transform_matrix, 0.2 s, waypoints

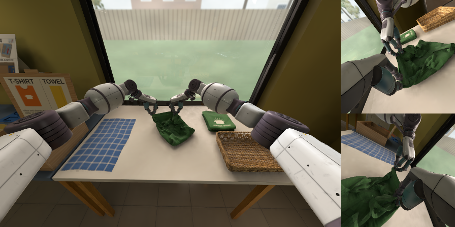R 937 -33 99, 1 8 -100, 34 94 8, 0, tips 15 46 153, 31 58 153, 4 69 157. L 943 137 90, 1 -7 -100, -34 94 -7, 0, tips 23 -49 153, 39 -63 155, 6 -61 154. Base. Head 0 35. Camera 232 0 581, 82 0 -57, 0 -100 0
right matrix: -0.942 0.336 0.014 0.937 0.336 0.939 0.077 -0.033 0.013 0.078 -0.997 0.099; gripper: 0.000; thumb: 0.015 0.046 0.153; index: 0.031 0.058 0.153; middle: 0.004 0.069 0.157
left matrix: -0.940 -0.342 0.015 0.943 -0.342 0.937 -0.071 0.137 0.011 -0.072 -0.997 0.090; gripper: 0.000; thumb: 0.023 -0.049 0.153; index: 0.039 -0.063 0.155; middle: 0.006 -0.061 0.154
base: 0.000 0.000 0.000
head: 0.000 0.609

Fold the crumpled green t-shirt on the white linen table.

right matrix: -0.926 0.376 0.026 0.953 0.377 0.924 0.059 -0.039 -0.002 0.065 -0.998 0.068; thumb: 0.024 0.072 0.143; index: 0.028 0.043 0.147; middle: 0.007 0.054 0.150
left matrix: -0.941 -0.337 0.015 0.954 -0.337 0.940 -0.060 0.141 0.006 -0.061 -0.998 0.060; thumb: 0.025 -0.072 0.143; index: 0.029 -0.046 0.147; middle: 0.007 -0.053 0.150
